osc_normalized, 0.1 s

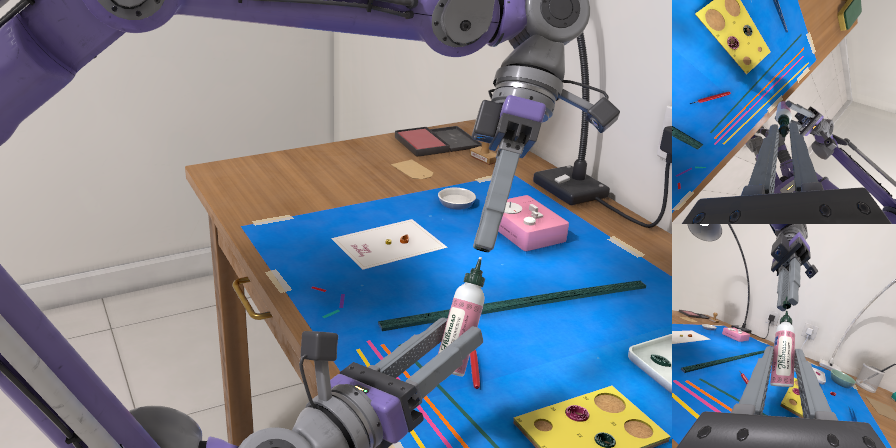R 547 267 882, 41 90 12, 87 -43 23, 29. L 557 332 961, -7 -60 -80, 23 -79 57, 15. Camera 670 -362 1339, -33 82 -47, 93 37 0

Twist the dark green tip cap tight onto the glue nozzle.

[0.000, 0.000, 0.000, 0.000, 0.000, 0.000, 0.40, 0.000, 0.000, 0.000, 0.000, 0.000, 0.000, 0.66]
